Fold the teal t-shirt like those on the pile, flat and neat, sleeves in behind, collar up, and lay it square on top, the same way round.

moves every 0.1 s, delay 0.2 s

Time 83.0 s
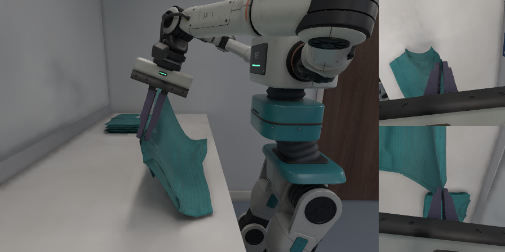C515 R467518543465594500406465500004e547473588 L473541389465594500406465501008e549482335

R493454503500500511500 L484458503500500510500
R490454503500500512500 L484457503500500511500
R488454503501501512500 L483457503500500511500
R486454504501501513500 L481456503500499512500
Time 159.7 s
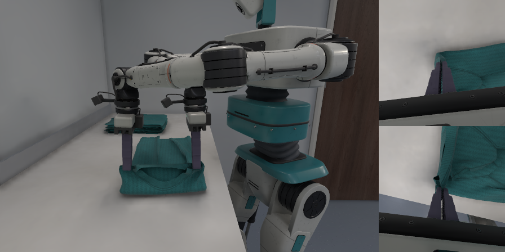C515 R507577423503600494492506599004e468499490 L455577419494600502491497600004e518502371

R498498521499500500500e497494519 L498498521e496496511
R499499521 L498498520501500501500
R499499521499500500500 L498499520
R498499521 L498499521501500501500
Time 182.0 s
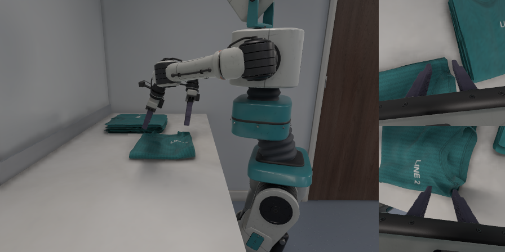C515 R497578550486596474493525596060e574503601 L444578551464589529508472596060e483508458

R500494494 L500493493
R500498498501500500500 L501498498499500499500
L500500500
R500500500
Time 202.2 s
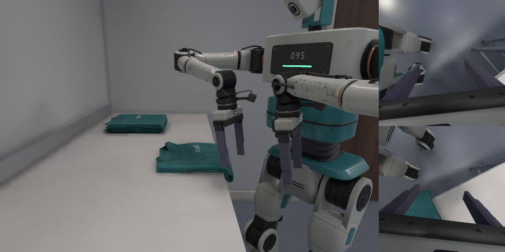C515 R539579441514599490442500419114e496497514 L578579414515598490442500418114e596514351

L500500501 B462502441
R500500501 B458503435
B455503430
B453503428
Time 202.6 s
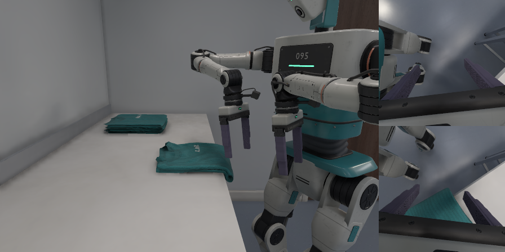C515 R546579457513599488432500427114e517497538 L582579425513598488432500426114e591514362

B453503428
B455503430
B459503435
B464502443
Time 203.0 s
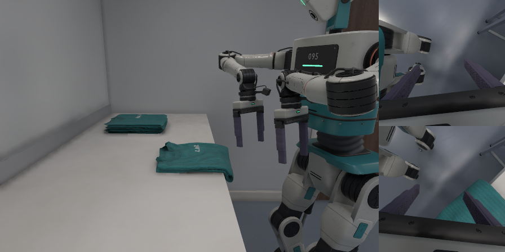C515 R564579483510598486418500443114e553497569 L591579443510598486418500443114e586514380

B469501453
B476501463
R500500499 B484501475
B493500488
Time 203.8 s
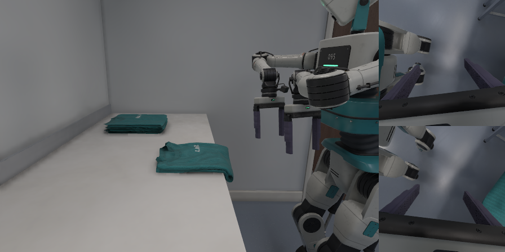C515 R590579506506599484406500466114e596497590 L607579461506598484406500466114e586514399

hold
hold
L498502501501499501500
L494504502501499502500
L491507502502498503500e503506497
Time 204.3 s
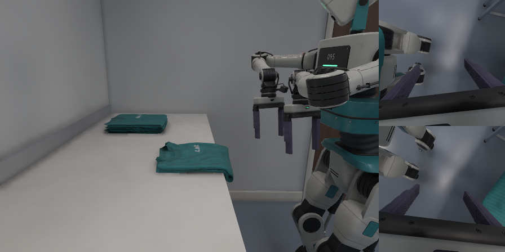C515 R590579506506599484406500466114e596497590 L607579461506598484406500465114e586514399

L488509503503497505500e505510494
L485511504504496506500e506511493
L481513504505496507500e507511492
L478515503505496509500e508513490
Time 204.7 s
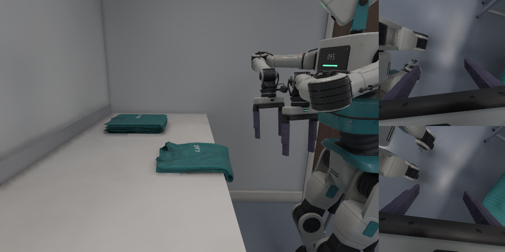C515 R590579506506599484406500466114e596497590 L603582462502599487407497462114e587517397

L475516501505495510500e510514489
L472516500505494511500e512515488
L470516497504494513500e513516488
L469516494504495514500e515517487
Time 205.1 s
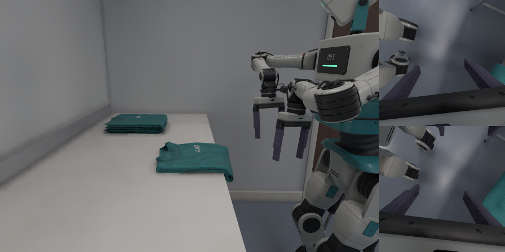C515 R590579506506599484406500466114e596498590 L595587464492599493411489457114e590522393

L468516491504495515500e517516485
L467515487503495516500e519516484
L468513484502495517500e521517484
L469511480501496518500e523516484
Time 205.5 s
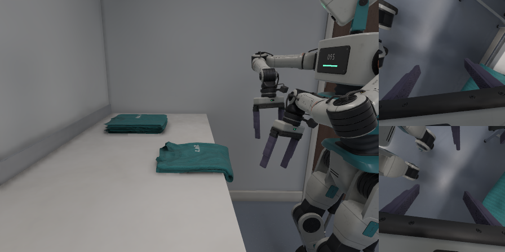C515 R590579506506599484406500466114e596498590 L579596461470595498419474447114e597529387

L471508477499497519500e524514484
L474505475498499519500e525513484
L478503473497500519500e526511484
L482500473495501519500e526510484
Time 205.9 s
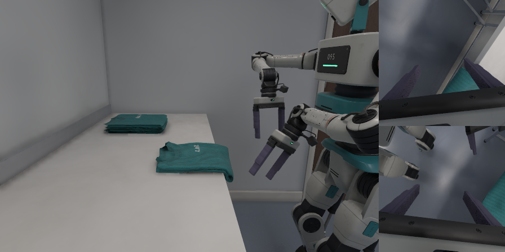C515 R590579506506599484406500466114e596497590 L567600454449586497431457442114e607536380

L487497474494502518500e526508485
L491494476493504518500e527506485
L495491478493505518500e527503486
L499490481492506517500e525501486
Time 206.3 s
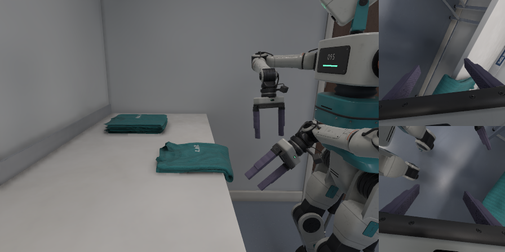C515 R590579506506599484406500466114e596498590 L558601442427568493446436446114e618541373

L503489485491508516500e524500487
L508488489491509515500e524499488
L511487492491509514500e522497489
L513488496491510513500e520496490
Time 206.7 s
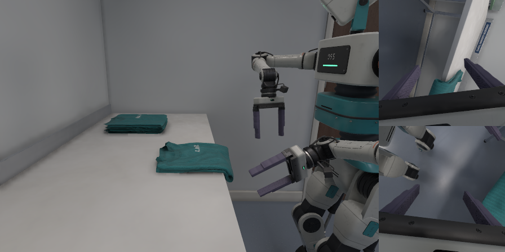C515 R590579506506599484406500466114e596498590 L557597432410543494462416460114e629541367

L515489500491511511500e519496491
L517490502491510510500e517495491
L518490503492510509500e515494493
L518492505493510508500e513494493
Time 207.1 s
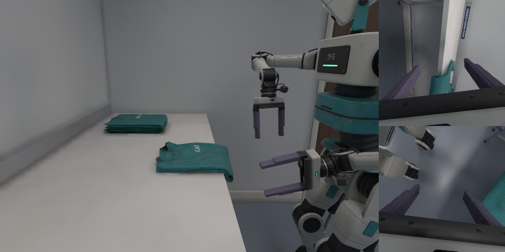C515 R590579506506599484406500466114e596498590 L563592430403525503475406478114e639539362

L517494506494510507500e511495495
L516495506495508506500e510495495
L514495505496507505500e508495496
L512497504496506504500e506496496
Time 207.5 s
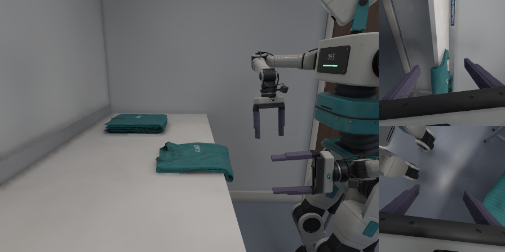C515 R590579506506599484406500466114e596498590 L570588432402515515484402491114e645537359

L510498504497505503500
L507498503498503502500
L503499501
hold
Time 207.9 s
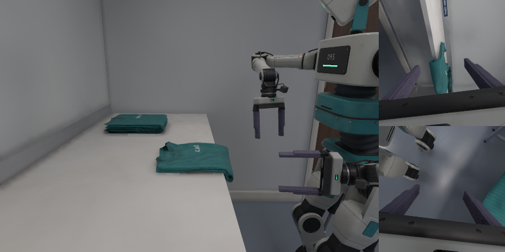C515 R590579506506599484406500466114e596498590 L576586434404509525491400499114e647535358

L500500500
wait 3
R501501497499501499500
R503502492496502498500
R505503486493504497500
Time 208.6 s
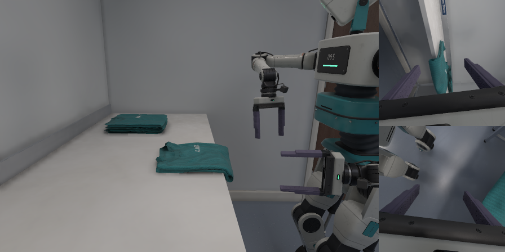C515 R590579506506599484406500466114e596498590 L577586434404508526491400500114e648535357

R507505480491507495500
R508505474488510493500
R509504468485512492500e504516503
R509501464482514490500e506518504
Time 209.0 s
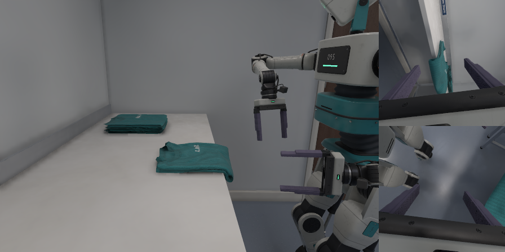C515 R592580502509597476404501470114e596501591 L577586434404508526491400500114e648535357

R508499461480517488500e509523507
R504496460479520486500e511526507
R500493461477522485500e514528507
R495490464476524484500
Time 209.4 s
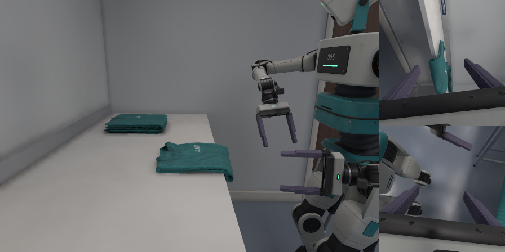C515 R596581487515586452401510489114e598510592 L577586434404508526491400500114e648535357

R489488469476526483500
R482486475476528481500
R475487484476529481500
R470490494476530481500
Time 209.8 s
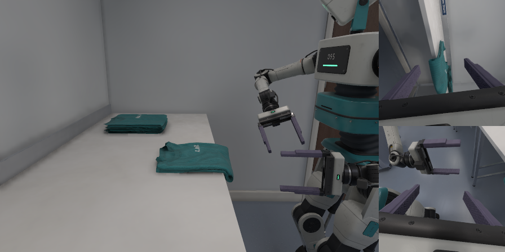C515 R594577468508557418410539518114e605522595 L577586434404508526491400500114e648535358

R467494505476531481500e526524508
R464499517477532482500e527521507
R465504527479531483500e529520507
R468508536480531484500e529518506
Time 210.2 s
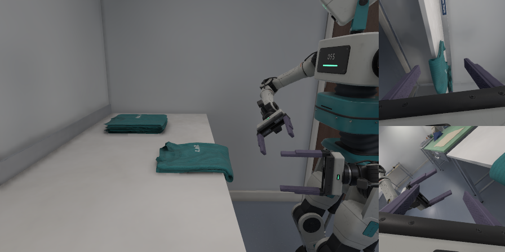C515 R582573465480526406439572533114e616534598 L577586434404508526491400500114e648535357

R471513545482531485500
R476516550484529487500
R483518553485527490500
R489519555487526492500
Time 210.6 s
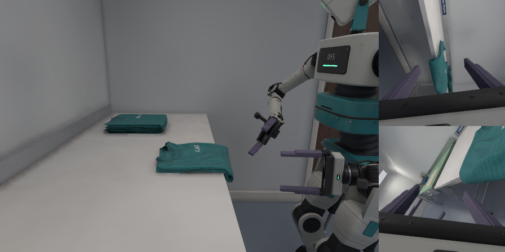C515 R569575478446510416471591529114e628541601 L577586434404508526491400500114e648535357

R496519553489524493500
R500517550491522494500e519504503
R503515546492519496500e515503502
R505512540494516497500
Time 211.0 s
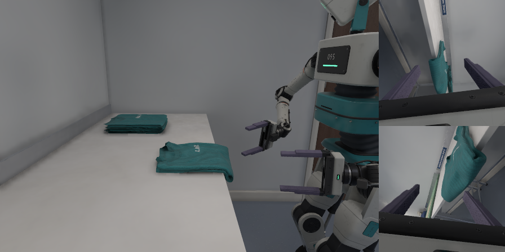C515 R562584504416505446497599513114e640545603 L577586434404508526491400500114e648535357

R506510532496513498500
R505507525497510499500
R503505517498507499500
R502503509499504500500
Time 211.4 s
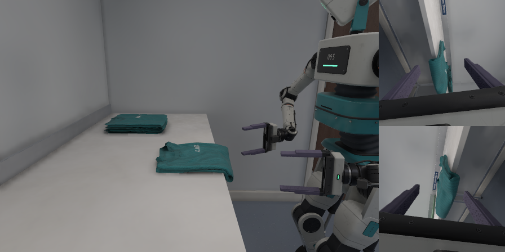C515 R564590522405505468505600503114e646546605 L577586434404508526491400500114e648535357

hold
R500500500500500500500
hold
hold
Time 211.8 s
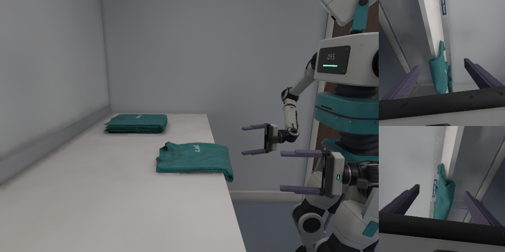C515 R565591527403505475505600500114e648546604 L577586434404508526491400500114e648535357

hold
hold
R500500499
R499500499
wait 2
R500500499 L499501503
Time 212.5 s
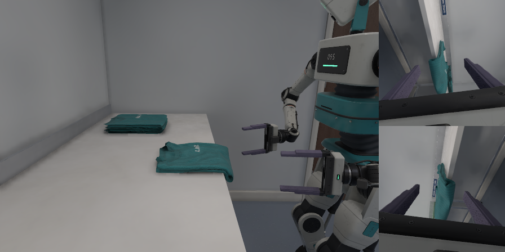C515 R565591527403505474505600500114e648546604 L577586434404508526491400500114e648535357

R499501498 L497502505
R498502497 L495504508500501501500
R497503495500500501500 L494506512500501502500
R496504493 L492507515500500502500
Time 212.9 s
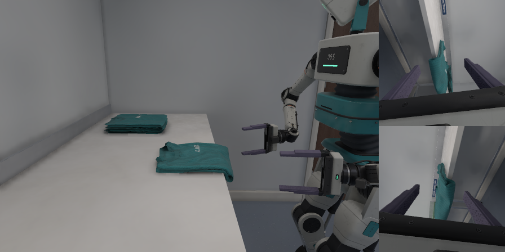C515 R565591527403505474505600500114e648547604 L577586435404508526491400500114e647536358

R495504493500500501500 L490508517500500502500
R493504492500500502500 L488509519500500502500
R491505490 L486509521500500502500
R490505490500500501500 L484509520
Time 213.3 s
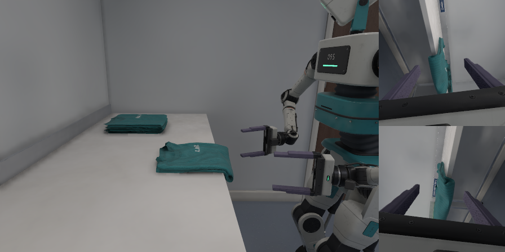C515 R563593524403504474504600500114e647549601 L573590442404505526495400500114e645543363

R489504491500500501500 L483509519500500501500
R488504490500500501500 L483508518
R487504490 L482507517500501501500
R487503491 L481506516500501501500
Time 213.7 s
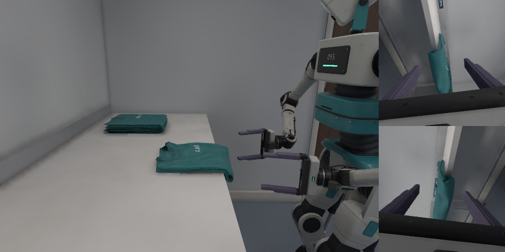C515 R559595520403501474501600500114e644553597 L567593450403502526497400500114e642551371

R486503490500500500500 L481505516500500501500
R486503490 L481504515
R485502491500500500500 L479503514
R483502490 L477502513
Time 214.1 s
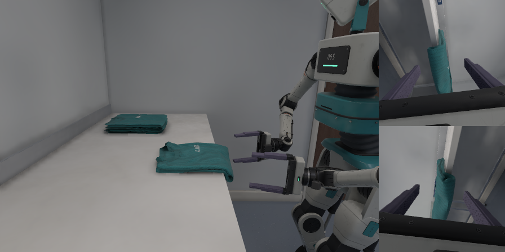C515 R553596515403500474500600500114e641557592 L558596458404500527500400499114e637557379

R481502489e486503488 L477502512e485503513
R480502489 L476501511
R478501491 L475501510
R478500493 L474501508
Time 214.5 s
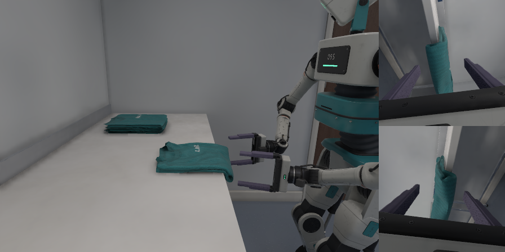C515 R545597510403500475500600500114e636559587 L548597464404500526500400499114e632559385

R478500495 L474500506
R479500496 L477500503
R481500497 L479499502
R484500498 L482500502
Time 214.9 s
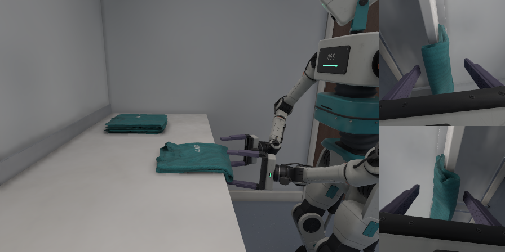C515 R535598507403500474500600500114e631560582 L536598468404500526500400500114e626560391

R487500500 L486500501
R491500500 L490500501
R494499499 L493500500
R497500499
